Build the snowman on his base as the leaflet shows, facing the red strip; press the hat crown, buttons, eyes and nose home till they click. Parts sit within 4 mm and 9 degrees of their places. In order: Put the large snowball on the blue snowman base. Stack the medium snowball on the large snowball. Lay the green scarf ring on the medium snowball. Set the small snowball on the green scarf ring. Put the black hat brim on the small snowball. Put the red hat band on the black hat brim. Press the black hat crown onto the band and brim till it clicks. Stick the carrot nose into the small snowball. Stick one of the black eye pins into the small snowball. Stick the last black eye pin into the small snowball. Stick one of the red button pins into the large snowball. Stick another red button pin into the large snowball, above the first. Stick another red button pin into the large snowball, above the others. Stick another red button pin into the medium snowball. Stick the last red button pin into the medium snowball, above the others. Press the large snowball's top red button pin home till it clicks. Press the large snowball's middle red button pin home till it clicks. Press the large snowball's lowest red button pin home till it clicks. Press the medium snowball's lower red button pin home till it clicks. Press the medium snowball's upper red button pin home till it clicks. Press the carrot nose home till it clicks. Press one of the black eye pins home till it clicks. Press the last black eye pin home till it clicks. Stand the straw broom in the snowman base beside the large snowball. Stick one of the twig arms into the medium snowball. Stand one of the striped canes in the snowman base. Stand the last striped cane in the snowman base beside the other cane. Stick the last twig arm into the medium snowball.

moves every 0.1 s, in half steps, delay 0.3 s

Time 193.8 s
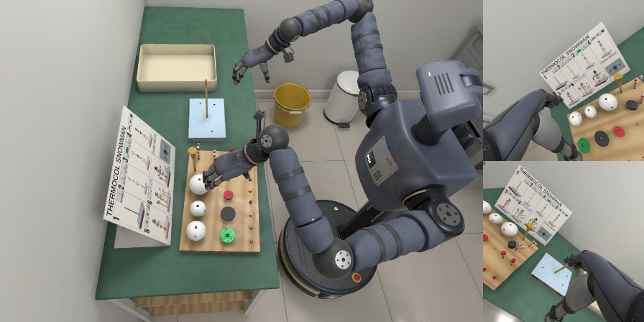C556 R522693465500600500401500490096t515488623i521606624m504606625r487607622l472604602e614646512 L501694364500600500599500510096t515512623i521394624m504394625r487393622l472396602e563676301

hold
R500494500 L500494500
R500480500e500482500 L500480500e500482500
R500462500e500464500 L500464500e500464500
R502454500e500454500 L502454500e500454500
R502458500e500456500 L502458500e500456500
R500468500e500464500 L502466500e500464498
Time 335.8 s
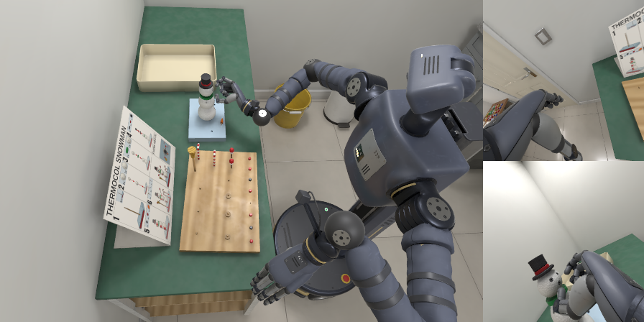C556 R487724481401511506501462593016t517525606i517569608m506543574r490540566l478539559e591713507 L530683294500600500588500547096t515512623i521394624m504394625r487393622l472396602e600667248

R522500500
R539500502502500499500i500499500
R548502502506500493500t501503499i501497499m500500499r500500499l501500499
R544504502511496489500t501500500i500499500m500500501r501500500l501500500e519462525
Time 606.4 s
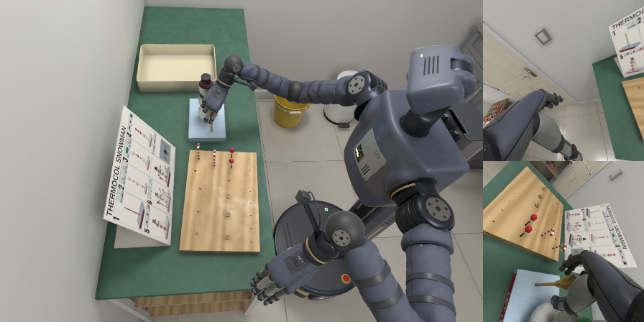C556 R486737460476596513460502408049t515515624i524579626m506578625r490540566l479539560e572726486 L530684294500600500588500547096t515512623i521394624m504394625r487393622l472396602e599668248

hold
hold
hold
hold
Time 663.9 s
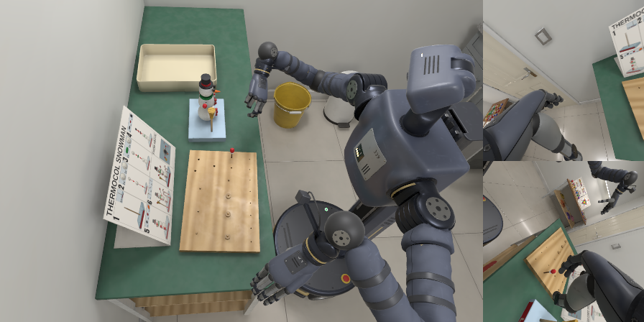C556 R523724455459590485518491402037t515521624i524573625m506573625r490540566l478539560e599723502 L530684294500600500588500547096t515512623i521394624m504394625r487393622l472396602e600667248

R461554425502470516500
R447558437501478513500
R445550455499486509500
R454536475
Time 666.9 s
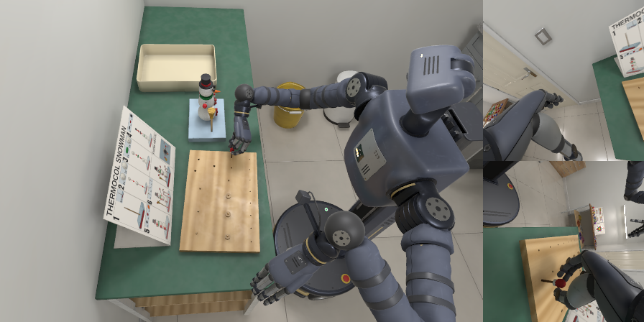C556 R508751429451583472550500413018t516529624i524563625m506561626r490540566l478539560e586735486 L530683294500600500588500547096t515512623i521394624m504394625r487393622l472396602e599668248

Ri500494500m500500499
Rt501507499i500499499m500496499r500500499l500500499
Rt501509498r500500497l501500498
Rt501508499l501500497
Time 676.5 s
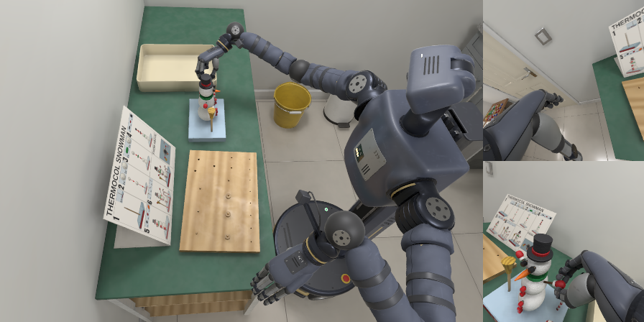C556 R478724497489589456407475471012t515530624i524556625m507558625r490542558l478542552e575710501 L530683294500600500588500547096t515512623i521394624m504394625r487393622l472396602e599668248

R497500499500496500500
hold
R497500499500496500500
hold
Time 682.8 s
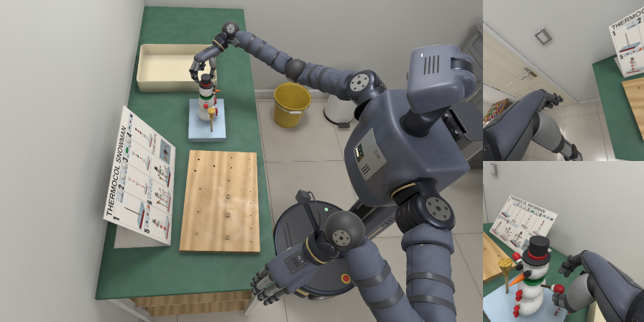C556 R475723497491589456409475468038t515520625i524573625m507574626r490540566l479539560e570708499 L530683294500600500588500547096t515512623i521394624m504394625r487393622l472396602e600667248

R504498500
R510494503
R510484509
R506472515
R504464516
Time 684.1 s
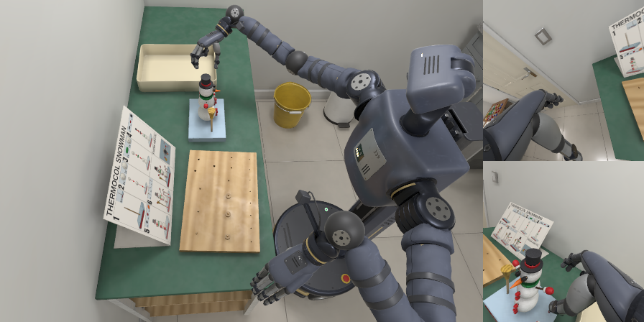C556 R478709504491589456409475468078t515500625i524594626m507593626r490540566l479539560e570700503 L530683294500600500588500547096t515512623i521394624m504394625r487393622l472396602e600667248

R515462516i500501500
R507478508
hold
hold
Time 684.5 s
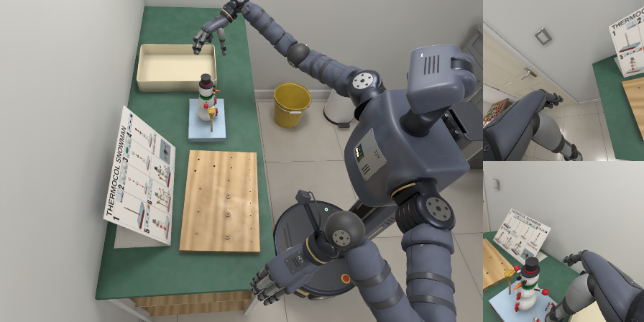C556 R483696508491589456409475468096t515488623i524605624m507606625r490540566l479539560e570694505 L530683294500600500588500547096t515512623i521394624m504394625r487393622l472396602e600667248

hold
hold
hold
hold
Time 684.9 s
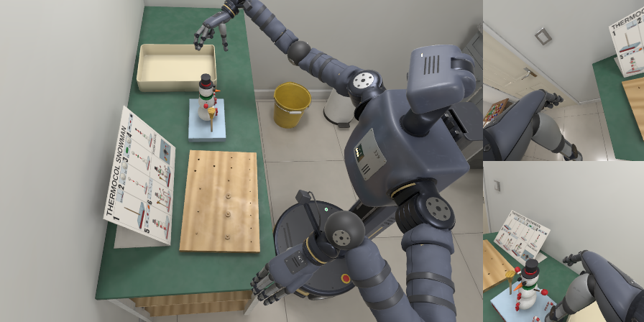C556 R484694509491589456409475468096t515487623i524604625m507606625r490540566l479539560e570692505 L530683294500600500588500547096t515512623i521394624m504394625r487393622l472396602e600667248

hold
hold
hold
hold
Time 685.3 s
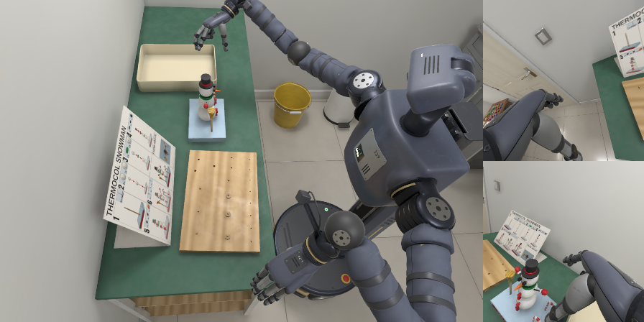C556 R484694509491589456409475468096t515487623i524604625m507606625r490540566l479539560e570692505 L530683294500600500588500547096t515512623i521394624m504394625r487393622l472396602e600667248

hold
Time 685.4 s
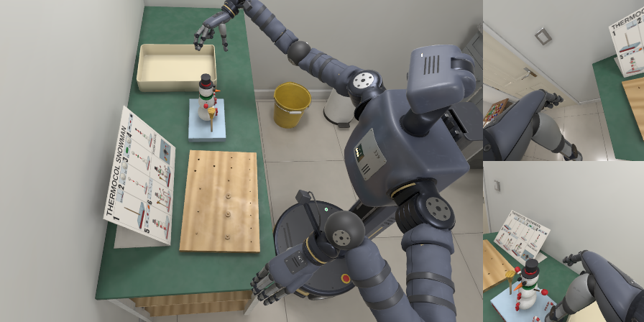C556 R484694509491589456409475468096t515487623i524604625m507606625r490540566l479539560e570692505 L530683294500600500588500547096t515512623i521394624m504394625r487393622l472396602e600667248

hold
hold
hold
hold
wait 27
done
